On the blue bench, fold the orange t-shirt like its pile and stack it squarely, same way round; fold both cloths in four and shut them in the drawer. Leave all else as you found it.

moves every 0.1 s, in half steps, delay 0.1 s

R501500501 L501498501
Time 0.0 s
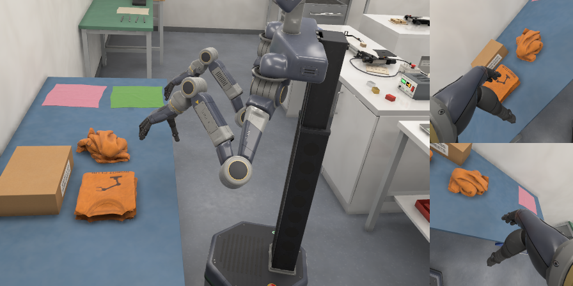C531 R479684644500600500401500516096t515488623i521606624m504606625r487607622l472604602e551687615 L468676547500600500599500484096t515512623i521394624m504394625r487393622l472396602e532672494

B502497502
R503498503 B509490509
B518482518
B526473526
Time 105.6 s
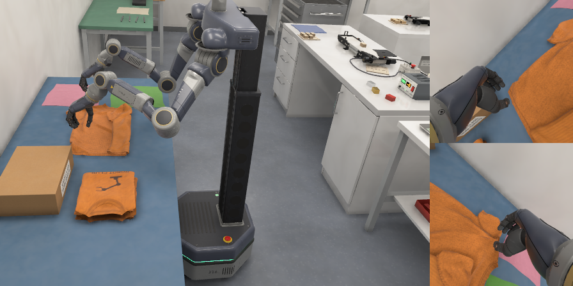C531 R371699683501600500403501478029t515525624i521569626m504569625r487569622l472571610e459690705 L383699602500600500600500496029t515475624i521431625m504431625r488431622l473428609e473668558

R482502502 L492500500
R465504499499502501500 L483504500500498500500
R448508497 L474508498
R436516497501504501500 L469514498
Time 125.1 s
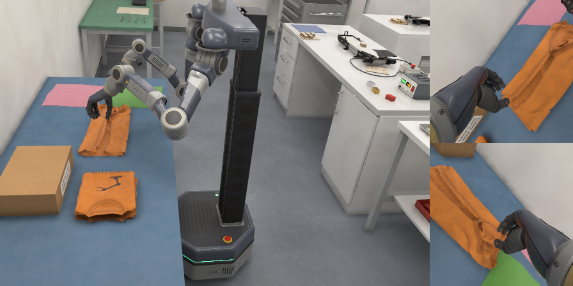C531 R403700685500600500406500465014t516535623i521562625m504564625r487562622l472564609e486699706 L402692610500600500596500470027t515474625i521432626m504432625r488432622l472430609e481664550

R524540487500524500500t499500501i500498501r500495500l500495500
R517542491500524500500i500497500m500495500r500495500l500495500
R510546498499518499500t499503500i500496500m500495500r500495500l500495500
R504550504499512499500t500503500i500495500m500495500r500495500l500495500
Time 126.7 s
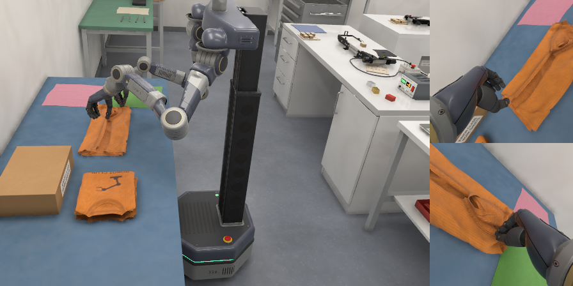C531 R402719700500600499401500486000t514547624i522550626m503547625r487547622l472549609e496700710 L401692610500600500596500470027t515474625i521432626m504432625r488432622l472430609e481664550

R483462483i496475487m503489494
R476480476t507535479i496477488
R468488467t502491502i499501500m501504500r500504500l501504500
R461492457m501503500
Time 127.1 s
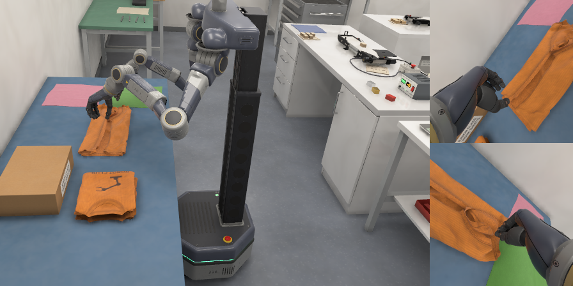C531 R397712695500600500401500486000t514552623i522550626m503547626r487547622l472549609e487699707 L401692610500600500596500470027t515474625i521432626m504432625r488432622l472430609e481664550

R457494450
R458494448t501502498i499494498m500501500l500501500
R464494454t501507496i499491497m500499499
R470496462t500503498i499493498m499501500
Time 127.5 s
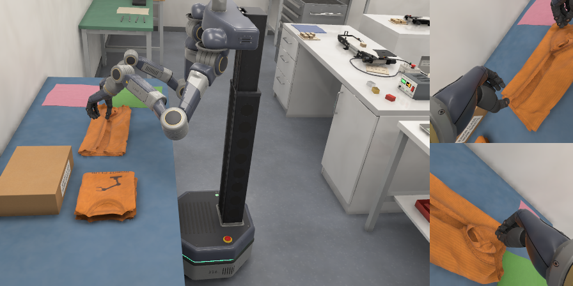C531 R387711684501600500401501486000t514549622i522553626m504548625r487551622l473553609e478697702 L401692610500600500596500470027t515474625i521432626m504432625r488432622l472430609e481664550

R483508472t500497500i500497499m499502501
R491522483t500496500i500499499
R497540492t500495501m500503502
R501552496t499497500
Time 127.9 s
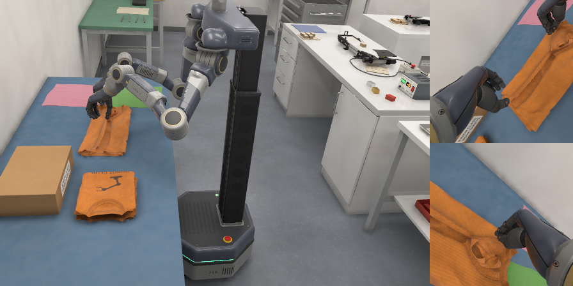C531 R383714678500600500401500486000t514547622i523550626m503547624r487551622l473552609e477697701 L401692610500600500596500470027t515474625i521432626m504432625r488432622l472430609e481664550

R516538501t499498500
R534516505i501501500m499504501
R551506510t499498500
R562504513i501502501
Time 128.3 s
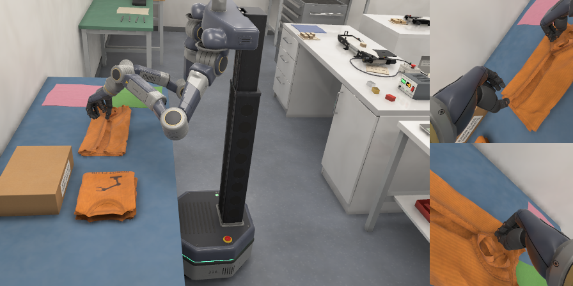C531 R388721679500600500401500486000t514546621i523550625m503547624r487551622l473553609e485699705 L401692610500600500596500470027t515474625i521432626m504432625r488432622l472430609e481664550

R567506514t500507498i499495498m499498501r500496500l500496500
R562510513t502520493i498488495m500494499
R548508510t505532485i497482491m502489495
R533500509500496500500t505534482i495482490m503488493l500499500
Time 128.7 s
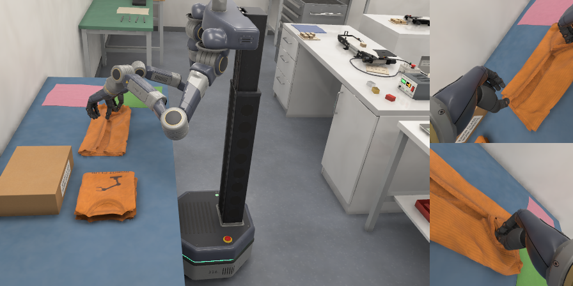C531 R402723681500600500401500486000t513549621i525544624m502548626r487548622l472549609e497700711 L401692610500600500596500470027t515474625i521432626m504432625r488432622l472430609e481664550

R520476505500490500500t504522489i496489494m502493495r500502500l500503500
R509454503500484500500t503501499i501499499m501498497r500505500l499505500
R503442500500480500500t502480503i501513502m500509499r500512500l499515501
R501440501500480500500t502485504i501508502m502504500r500504499l500505500
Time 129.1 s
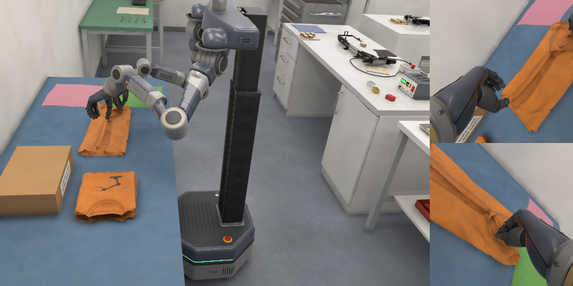C531 R405716682499600500403499477000t512554620i521547624m502550626r487550622l472552609e496700710 L401692610500600500596500470027t515474625i521432626m504432625r488432622l472430609e481664550

R496442507500480500500t502477505i500513501m501510500r500507500l501509500
R489448509501478499500t501481506i502512503m501506501r500504500l501502499
R482452510500478500500t501475505i502516503m500511501r500510500l500509500
R478456515500478500500t500478506i502514505m500507502r500504500l500502500
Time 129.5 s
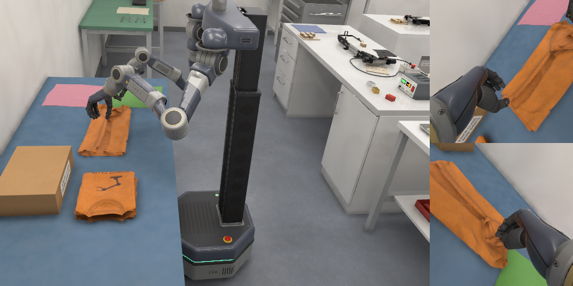C531 R403704683499600500408500461000t513553618i522548622m503554624r487558621l472562609e485699706 L401692610500600500596500470027t515474625i521432626m504432625r488432622l472430609e481664550

R475458517500480500500t499472505i503519505m500511501r500508500l500507500
R473462516500482500500t500488502i500508502m501504501r500502500l500501500e440484478
R479474513500486500500t501492500i499507500m501506500r500505500l500505500
R486482509500492500500
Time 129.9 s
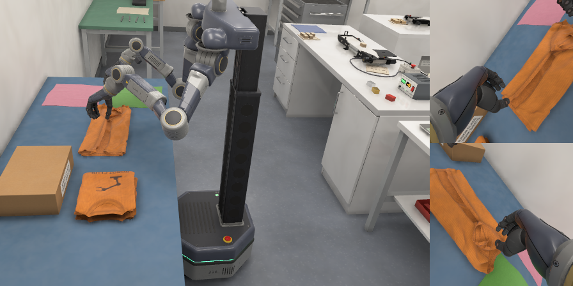C531 R397695686499600500415499448023t513528623i523565627m503564625r487565621l472567609e473696702 L401692610500600500596500470027t515474625i521432626m504432625r488432622l472430609e481664550

R493490507t501498501
R500496503500498500500i499501499
Ri499499499
Rt501501501i499499499
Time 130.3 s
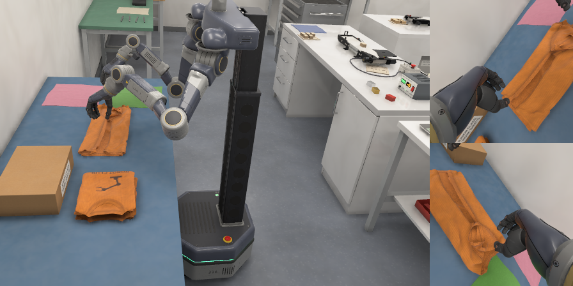C531 R396694687500600500416500445029t514525624i522569626m504568625r487568621l472570609e471695702 L401692610500600500596500470027t515474625i521432626m504432625r488432622l472430609e481664550

R500500497
R497500489500496500500 L504500501500502500500
R493500476500490500500m500501500r500501500l500501500 L508504500500506500500
R487502459500484500500 L513508498500510500500e514498491
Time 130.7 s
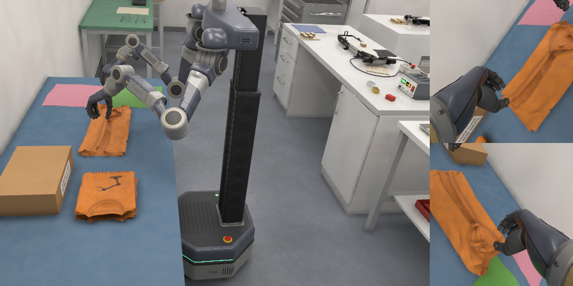C531 R395694685500600500418500443027t515526625i521568625m504568625r487568621l472570609e470695701 L402692610500600500595500469027t515474625i521432626m504432625r488432622l472430609e482664550

R482502444500478500500t500499500i500501500 L515512495500514500500m500499500r500499500l500499500
R479504432500472500500 L517514494500518500500
R477506425500470500500m500501500r500501500l500501500 L521516495500520500500t500501500i500499500
R480508423499470501500 L521518495500518500500
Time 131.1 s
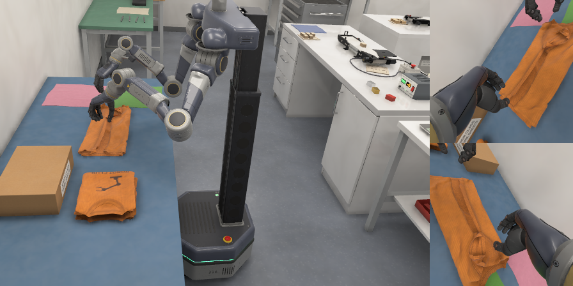C531 R390695672501600500429501429029t514525625i521569625m504569625r487569621l472571609e464692698 L405695609500600500591500458027t515474625i521432626m504431625r488431622l472429609e487665548

R483508423499470501500t501499500i500501500 L520516497500518500500
R484508421499468501500 L520516497500520500500
R484510421500468500500r500501500l500501500 L521516495500520500500
R486512420500470500500 L521516495500518500500
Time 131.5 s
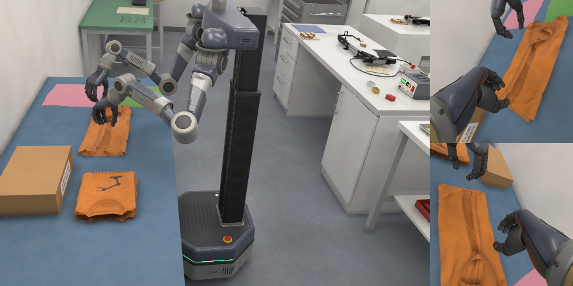C531 R386698654501600500449500414031t515524625i521569625m504569625r487570621l472572609e457687693 L409699607500600500584500445028t515475625i521431626m504431625r488431622l472429609e492666547

R489512420499470501500 L521516495500518500500
R491512420499472501500 L520516494500520500500
R493514418499474501500 L520516497500520500500t500501500i500499500m500499500r500499500l500499500
R494518417499474501500 L520518497500518500500
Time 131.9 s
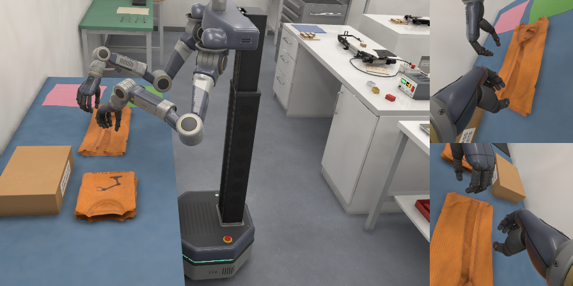C531 R383701635501600501470501405031t515524625i521570625m504569625r487571621l472572609e451680687 L413703606500600500574500433028t515475625i521431626m504431625r488431622l472429609e496667547

R494520417499474501500 L520516497500518500500e513498496
R496522415499476501500 L521516495500520500500
R498522415497476500500 L521516495500520500500l500499500
R500522422499476501500 L518514498500516500500
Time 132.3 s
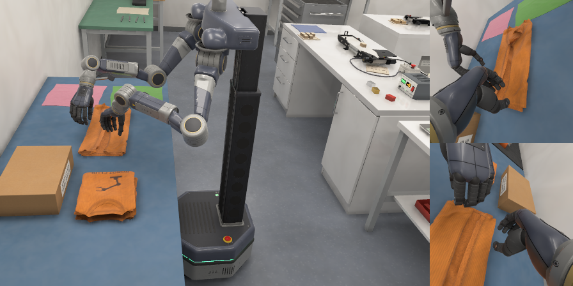C531 R382706616501600501489501401031t515524625i521570625m504569625r487571621l472572609e444670679 L418707605500600500564500423030t515476624i521430626m504430625r488430622l472428609e500667546

R500520431499480501500 L516512498500514500500
R502516449499486501500 L513510498499512499500
R501508467497490503500 L510506498499508499500
R503504486 L506502503500504500500
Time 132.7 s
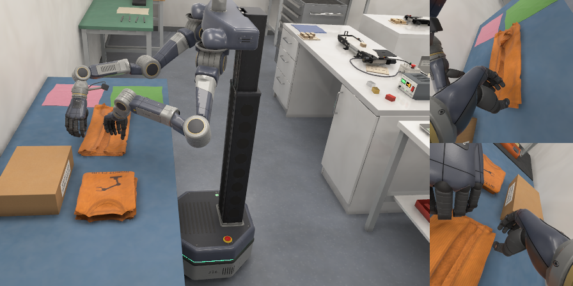C531 R382710602501600501503501400031t515524625i521570625m504569625r487571621l472572609e440656672 L420710604500600500555500417030t515476624i521430626m504430625r488430622l472428609e501668546

L503500503
R503498503
R503496503500500500500
hold
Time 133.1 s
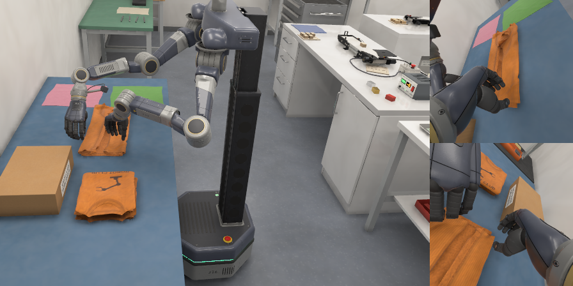C531 R382711600500600500504500400031t515524625i521570625m504569625r487571621l472572609e439655671 L421710604500600500555500416030t515476624i521430626m504430625r488430622l472428609e501668546

R503498503
hold
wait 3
R504498504
R504498507
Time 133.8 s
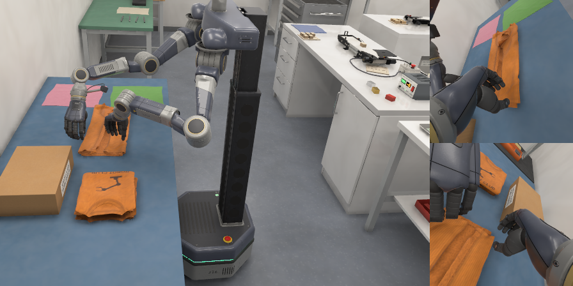C531 R382711600500600501505501400031t515524625i521570625m504569625r487571621l472572609e439655671 L421710604500600500555500416030t515476624i521430626m504430625r488430622l472428609e501668546

R504498507
hold
hold
hold
R503498506 L501498504 B500500501
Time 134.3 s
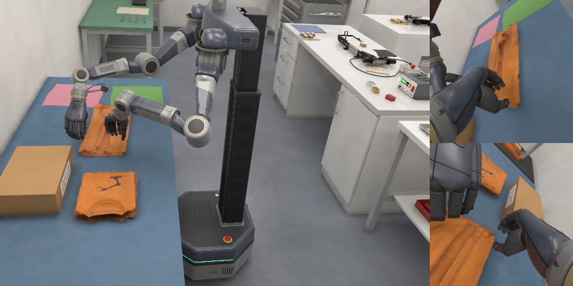C531 R382711601500600501505501400031t515524625i521570625m504569625r487571621l472572609e440656671 L421710604500600500555500416030t515476624i521430626m504430625r488430622l472428609e501668546

R503498511 L502498510 B501501502
R502498516500502500500 L500498514500502500500 B502503504
R500498520 L500500517 B502504506
R500498525500502500500 L499500518500502500500 B502504507
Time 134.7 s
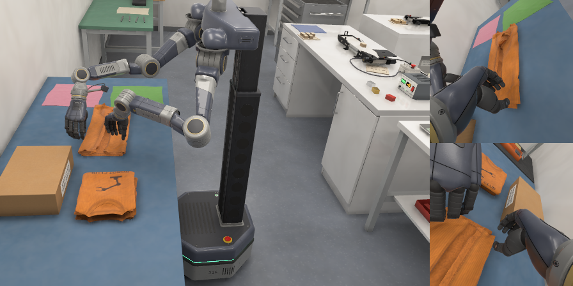C531 R382710601500600500505500400031t515524625i521570625m504569625r487571621l472572609e440659671 L421710604500600500555500416030t515476624i521430626m504430625r488430622l472428609e501668546

R502498532500504500500 L500498525500504500500 B503505508
R499498538500504500500 L499496533500506500500 B504506510
R499500541500504500500 L499498535500506500500e476496502 B504507512
R499500544500506500500 L498500537500504500500 B505508513
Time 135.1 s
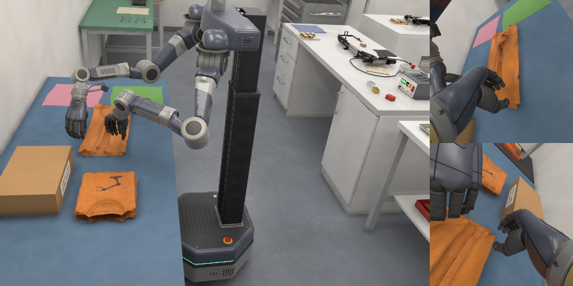C531 R382710601500600500505500400031t515524625i521570625m504569625r487571621l472572609e440666670 L421710604500600500554500416030t515476624i521430626m504430625r488430622l472428609e499668543

R498498548500506500500 L501500540500506500500 B505509514
R497498552500506500500 L499498544500506500500 B506510516
R498500557500506500500 L498498548499506501500 B506510517
R498500559500508500500 L498498551500506500500 B506511518
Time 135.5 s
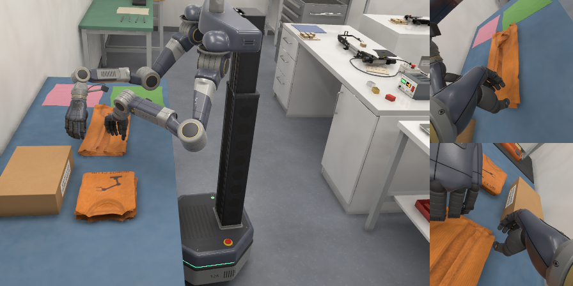C531 R382710601500600500505500400031t515524625i521570625m504569625r487571621l472572609e441674668 L421710604500600500555500416030t515476624i521430626m504430625r488430622l472428609e496668539

R498498565500508497500 L498498554500508500500 B506512519
R498498568500508497500e512524522 L498498557501508501500 B507512520
R498500568500508500500 L497500558501508501500e459498513 B508513521
R498500571501508501500 L497500558500508500500 B508513522
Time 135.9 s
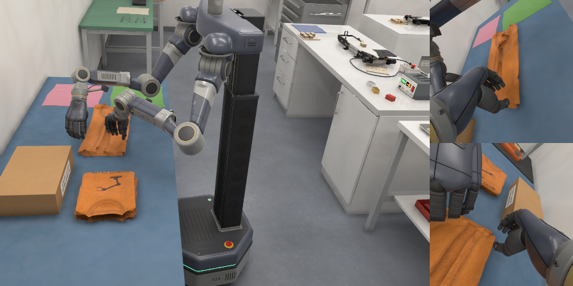C531 R383710601500600499504499400031t515524625i521570625m504569625r487571621l472572609e442681663 L421710604500600501555500416030t515476624i521430626m504430625r488430622l472428609e494669534

R496500574501508499500 L498500559500510500500 B508513522
R496500574501508499500 L498500562500510500500 B508514523
R496498576500508500500 L498498565499508501500 B508515523
R497498575500510500500 L497498564499508501500 B508514523
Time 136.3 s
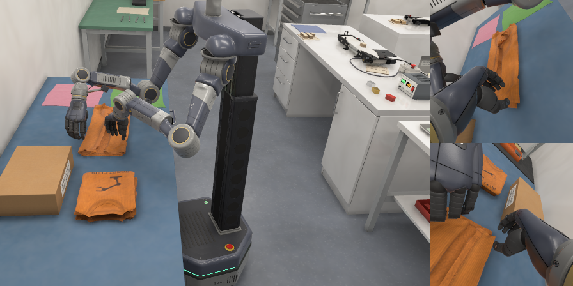C531 R382710601500600500505500400031t515524625i521570625m504569625r487571621l472572609e442686658 L421710604501600500555499416030t515476624i521430626m504430625r488430622l472428609e490669530

R499498576500510500500 L497498564501510501500 B508514523
R497500578500508500500 L496498565501510501500e455496523 B508514524
R496500576501508499500 L498500565500508500500e452494523 B508514524
R497498575501510499500 L498500562500508500500e455496526 B508514523
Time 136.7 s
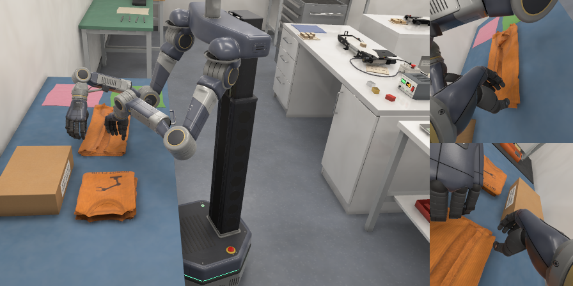C531 R383710601500600500505500400031t515524625i521570625m504569625r487571621l472572609e443690652 L421710604500600500555500416030t515476624i521430626m504430625r488430622l472428609e487669526

R497498575500510500500 L498498562500510500500 B508515523
R496500574500508500500 L497498561501510501500 B508514523
R497500569503508500500 L498498559501508501500 B508513522
R497498569503508500500 L498500559500508500500 B508513521
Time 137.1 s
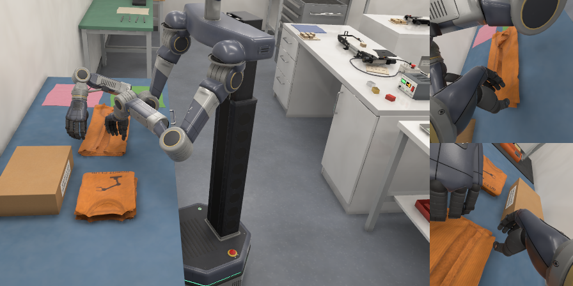C531 R383710601500600500505500400031t515524625i521570625m504569625r487571621l472572609e443692645 L421710604500600500555500416030t515476624i521430626m504430625r488430622l472428609e484668523

R496498568500508500500 L498500557500508500500 B507513520
R497500564500508500500 L497498552501508501500 B507512520
R498500559500508500500 L498498551501508501500 B507511519
R498498557500506500500 L499498547500506500500e468490525 B506511518
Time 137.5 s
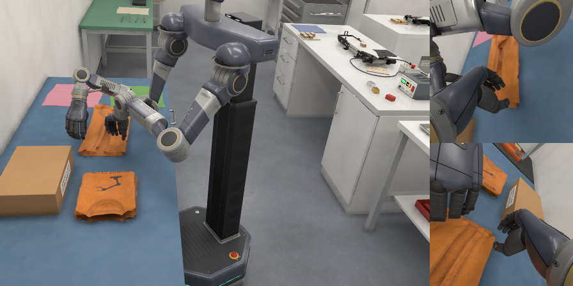C531 R383710600500600500505500400031t515524625i521570625m504569625r487571621l472572609e444694639 L421710604500600500555500416030t515476624i521430626m504430625r488430622l472428609e483668522

R498498554501506499500 L499498544499506501500e471490522 B506510516
R498498548501506499500 L501500542500506503500e475494523 B506509515
R498500545500504500500 L499500538501506501500 B505509514
R499500541500504500500 L498498534500504500500 B504508513
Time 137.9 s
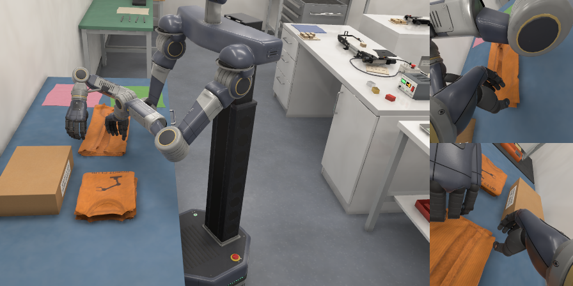C531 R383710600500600500505500400031t515524625i521570625m504569625r487571621l472572609e444694633 L421710603500600500555500416030t515476624i521430626m504430625r488430622l472428609e482666520

R501498537501504501500 L499498530500504500500 B504507511
R499498533501504501500 L500500525500504500500 B504506510
R498500526500504500500 L500498523 B503505509
R500500520 L500498517500502500500 B502504507
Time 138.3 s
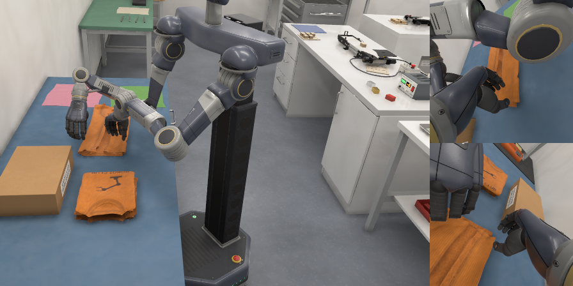C531 R383711600500600500505500400031t515524625i521570625m504569625r487571621l472572609e444695629 L421710603500600500555500417030t515476624i521430626m504430625r488430622l472428609e481665519

R502498516500502500500 L502500513 B502503505
R503498511 L503500511501502501500 B501502503
R502498507
hold
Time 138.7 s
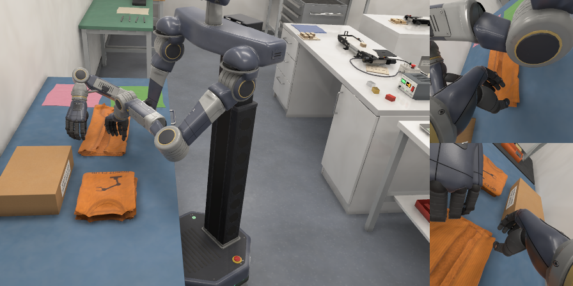C531 R383711600500600500506500400031t515524625i521570625m504569625r487571621l472572609e444695628 L421710603500600500555500417030t515476624i521430626m504430625r488430622l472428609e481665519

hold
L503498500
hold
hold
R501508501m500501500 L503508503500504500500t500501500i500499500m500499500r500499500
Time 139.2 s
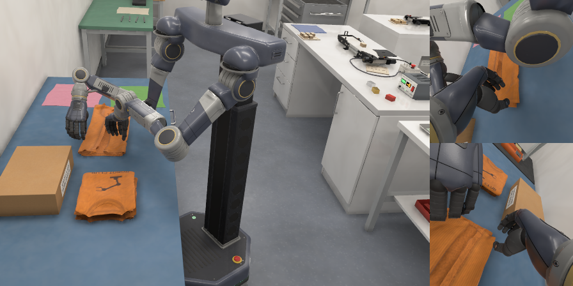C531 R383711600500600500506500400031t515524625i521570625m504569625r487571621l472572609e444695628 L421710603500600501555500417030t515476624i521430626m504430625r488430622l472428609e482665519

R499520501t500499500i500501500r500501500l500501500 L500522506500510500500l500499500
R499534501500498500500m500501500 L500536508500516500500i500499500m500499500r500499500
R499544501m500501500 L500546508499520501500t500501500r500499500
R500550500 L501550504499516501500
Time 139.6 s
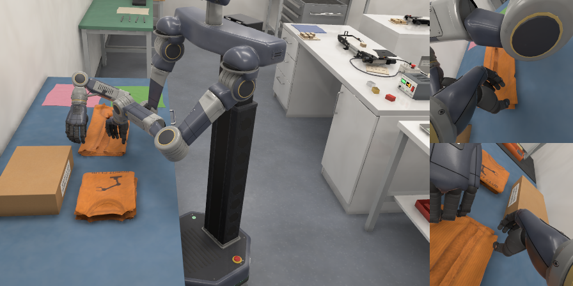C531 R382718601500600500506500400033t515523625i521570625m504571625r487572621l472573609e446696629 L421718605500600500545500411032t515477624i521429626m504429625r487429622l472427609e481667522

R501548499 L503550500500512500500
R504538499 L503540497500508500500
R503526500 L501526499501504501500
R503512500 L503512500501502501500
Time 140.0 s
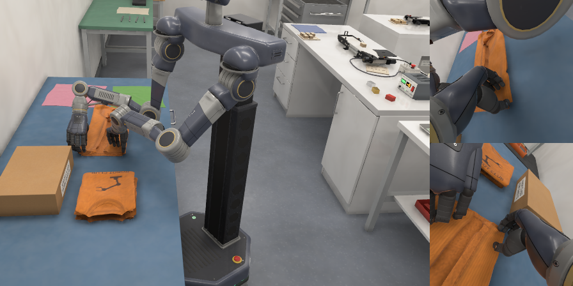C531 R382727601500600500507500400033t515523625i521571625m504571625r487572621l472573609e449697630 L421727605500600500539500408033t515477624i521429626m504429625r487428622l472427609e482671525

hold
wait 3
R503498497
R503498494 L504498499e496494496
Li500499500
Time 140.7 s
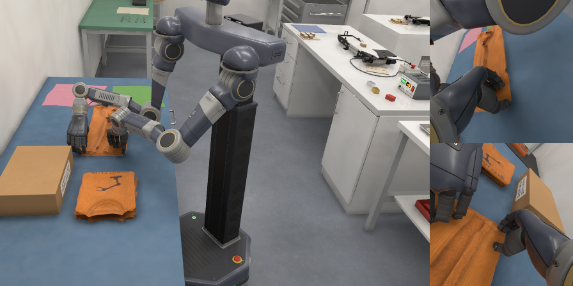C531 R382727600500600500506500400033t515523625i521571625m504571625r487572621l472573609e449697630 L421727605500600500539500408032t515477624i521429626m504429625r487428622l472427609e482670524

hold
hold
hold
R503502500 L501502499
R503504500 L501504499
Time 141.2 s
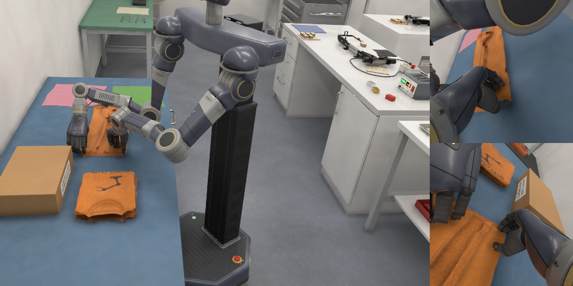C531 R382728600500600500506500400033t515523625i521571625m504571625r487572621l472573609e449697630 L421728605500600500539500408033t515477624i521429625m504429625r487428622l472427609e482670524

R503504500 L503506500
R503506500 L503508500i500501500
R503506500 L504508499
R503506500t500503500i500499500m500499500r500495500l501495500 Lt500498500r500504500l500504500
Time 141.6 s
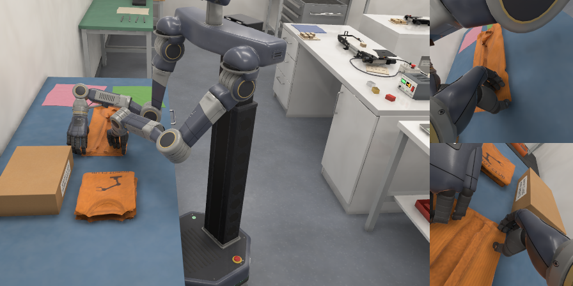C531 R382728600500600500506500400033t515523625i521570625m504571625r487572621l472573609e449697630 L421728605499600501539501408032t515477624i521429625m504430625r487428622l472427609e483671524

Rt501511498i499495499m500497499r500494500l501494500 Lt501488498i500506499m500502500r500506500l500506500
Rt501518495i499491498m500495498 Lt502478494i500511497m500505499
Rt502521494i499490498m500494498r500497500l500497500 L504508499t502476492i500513496m500507498
Rt502520493i500490498m500494499r500498500l500498500 Lt503477490i500514496m500508498r500503500l500503500
